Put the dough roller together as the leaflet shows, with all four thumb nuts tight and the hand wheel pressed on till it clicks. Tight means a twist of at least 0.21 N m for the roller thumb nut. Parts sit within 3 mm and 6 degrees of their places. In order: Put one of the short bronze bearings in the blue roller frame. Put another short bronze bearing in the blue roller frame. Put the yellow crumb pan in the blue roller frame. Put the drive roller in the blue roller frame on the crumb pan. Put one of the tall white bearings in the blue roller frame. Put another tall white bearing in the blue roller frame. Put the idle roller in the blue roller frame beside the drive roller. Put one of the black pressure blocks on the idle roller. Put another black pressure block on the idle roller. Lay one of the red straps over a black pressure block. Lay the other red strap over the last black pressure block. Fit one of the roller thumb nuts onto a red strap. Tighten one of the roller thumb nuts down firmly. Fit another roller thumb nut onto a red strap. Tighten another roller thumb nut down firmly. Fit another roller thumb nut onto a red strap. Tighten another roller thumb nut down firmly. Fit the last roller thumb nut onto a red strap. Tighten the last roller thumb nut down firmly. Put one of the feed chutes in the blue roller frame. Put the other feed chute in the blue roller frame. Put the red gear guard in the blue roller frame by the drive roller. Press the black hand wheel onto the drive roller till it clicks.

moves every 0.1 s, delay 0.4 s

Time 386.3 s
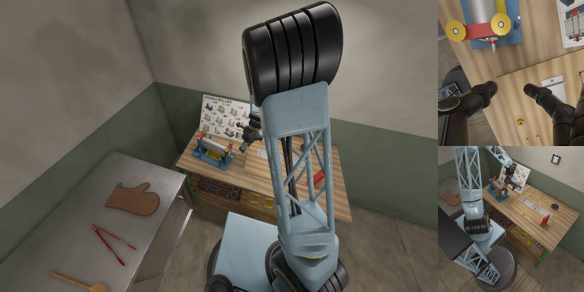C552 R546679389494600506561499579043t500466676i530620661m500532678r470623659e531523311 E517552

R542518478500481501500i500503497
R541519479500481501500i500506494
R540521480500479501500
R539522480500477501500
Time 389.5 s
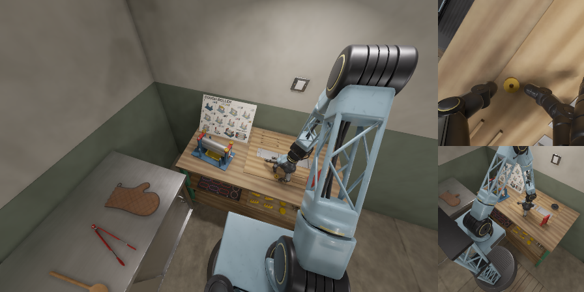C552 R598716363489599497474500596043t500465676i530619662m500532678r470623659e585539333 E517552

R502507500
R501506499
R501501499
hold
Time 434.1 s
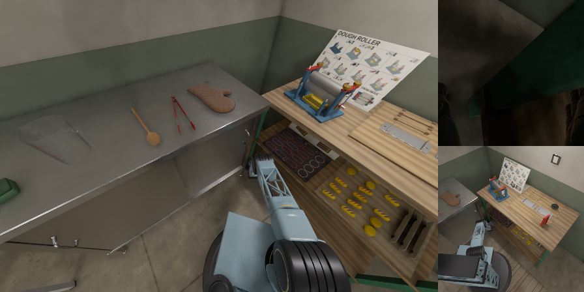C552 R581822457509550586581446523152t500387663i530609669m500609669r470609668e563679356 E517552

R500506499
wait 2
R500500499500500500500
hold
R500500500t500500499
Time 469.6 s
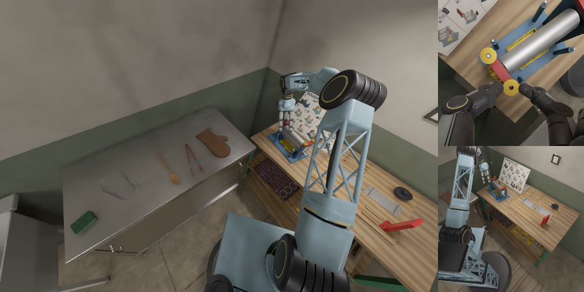C552 R617674445524597491474497403025t500475678i530624657m500523679r470625656e598561341 E517552

R503503497504500510500
R502503498502500507500
R501503498501500504500
hold
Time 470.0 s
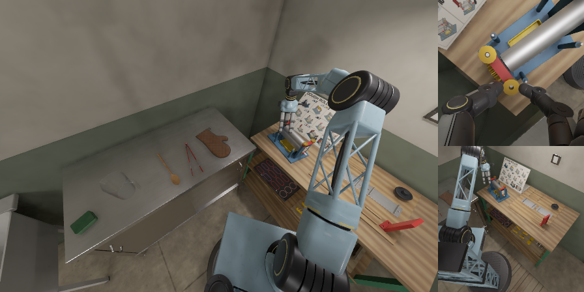C552 R617676445512599496474499403025t500475678i530624657m500523679r470625656e606561338 E517552

hold
R501503498500502500500m500495498
R500503497500512500500t500510497i500497503m500490497r500496504
R500503495501524500500t500513495i500493506m500485495r500493506
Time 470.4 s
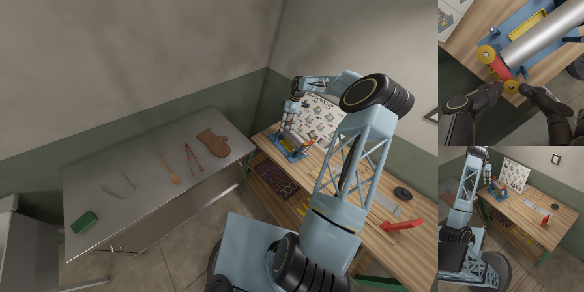C552 R618676445502600500474500403024t500475678i530624657m500523679r470625656e612561335 E517552

R500502495501535500500t500514495i500493506m500484495r500493506
R500502496500542501500i500492506r500492506
R500502497499545501500i500492506m500486495r500492506
R500502496499546501500i500492506r500492506
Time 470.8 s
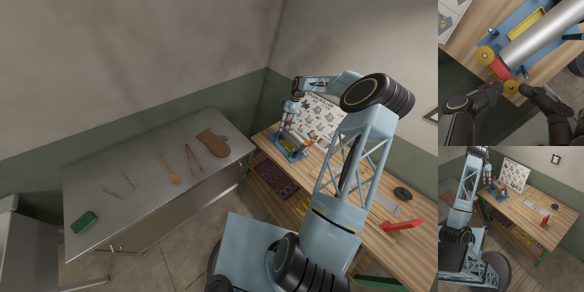C552 R617676445501600500467501406024t500475678i530624658m500523679r470624657e611561335 E517552

R500502496500547500500i500492505r500492505
R500502496500546500500i500492505r500492505
R500501496500546501500i500493504r500492505
R500501497500547501500i500493504r500492505
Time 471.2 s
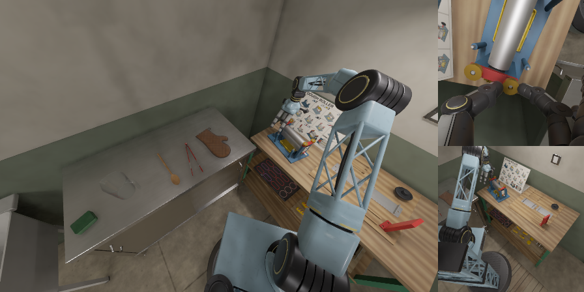C552 R618676445501600501426501433023t500475677i530616664m500521678r470616664e606559336 E517552

R500501497499547501500
R500501497499547500500i500495502r500496502
R500502497500548500500
R500501497500548500500i500497501
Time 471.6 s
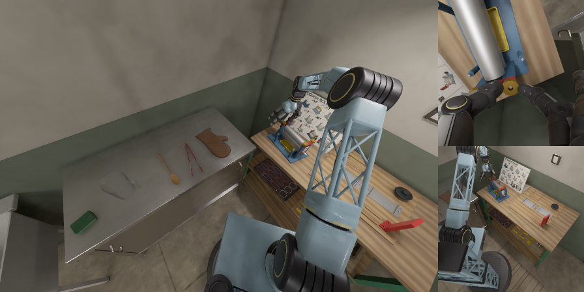C552 R618676445501600501400501503022t500475677i530605672m500521678r470605671e600557338 E517552

R500501497500548501500i500496502r500498501
R500501497500548501500
R500501497500548500500e472510514
R500501498500547500500
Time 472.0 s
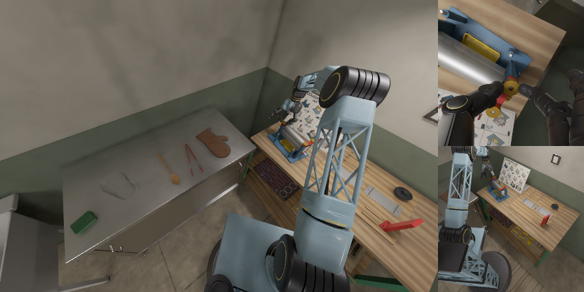C552 R618677445500600501426500567022t500477677i530598675m500522678r470599675e594557340 E517552

R500501498500546500500
R500501498500546500500
R501501497500545500500
R501501497500545500500
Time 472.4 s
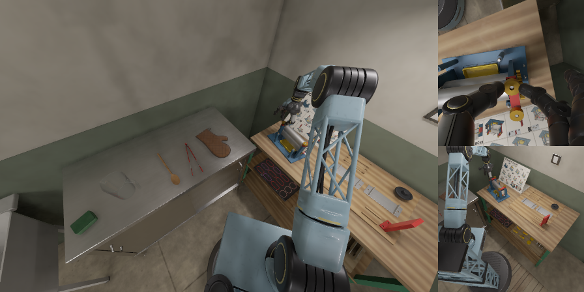C552 R618677445500600501488499599022t500477677i530595677m500523679r470597676e586556342 E517552

R501501497500545500500
R501501497500545500500
R501501497501546500500
R501500497501546500500
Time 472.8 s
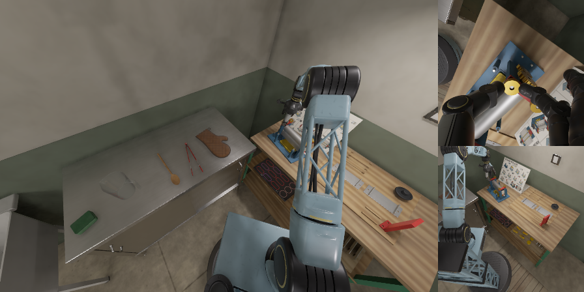C552 R618677445500600501547499588022t500477677i530594677m500523679r470597676e579557344 E517552

R501500497500545501500
R501501497500545501500
R502501496500545500500
R501500496500545500500e475519513
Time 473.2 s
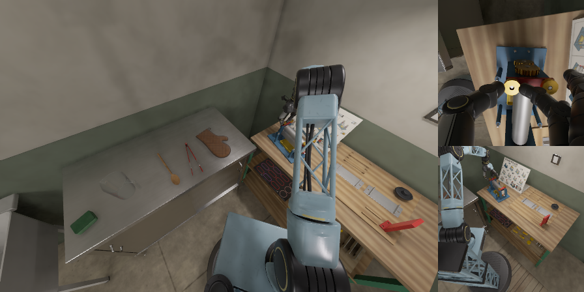C552 R618677444501600501592499539022t500477677i530594677m500523679r470597676e573558346 E517552

R502500496500546500500t500511496m500483494
R501501496500545500500
R501500496500544500500
R501500497500544501500
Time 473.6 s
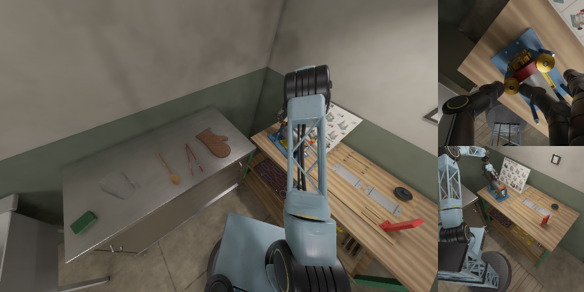C552 R618677444501600502593500464022t500477677i530594677m500523679r470597676e566560348 E517552

R501501497500544501500
R501501497500544500500
R500500496499542500500
R500500496499539500500
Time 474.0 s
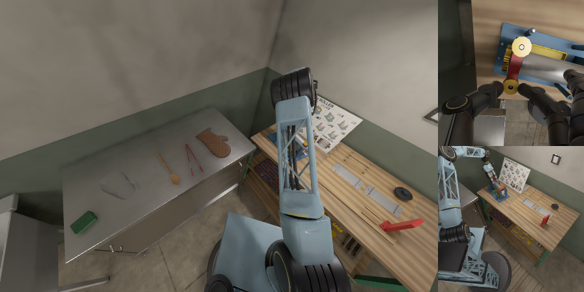C552 R617677444502600502550501413022t500476677i530594677m500521678r470597676e559564350 E517552

R501501497500531500500m500487495
R501500496500517500500
R501500496
hold
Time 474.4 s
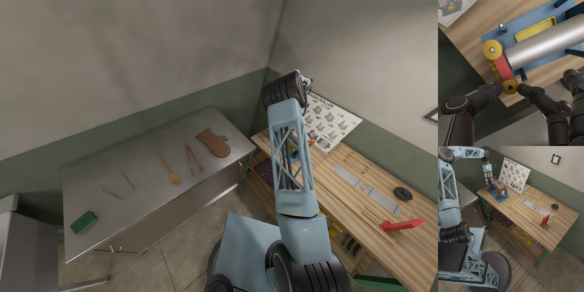C552 R617676444501600501487501401022t500475677i530594677m500520678r470597676e554568352 E517552

hold
R500500498500500500500
hold
hold
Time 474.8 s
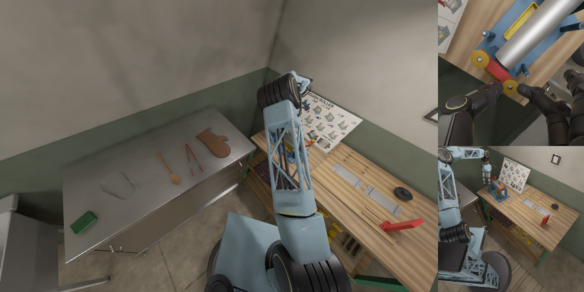C552 R617677445502600501458502409022t500475677i530594677m500520678r470597676e552570353 E517552

hold
R500500498500500500500
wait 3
Rt500511497m500488496
R500500497500498501500t500505499m500495499
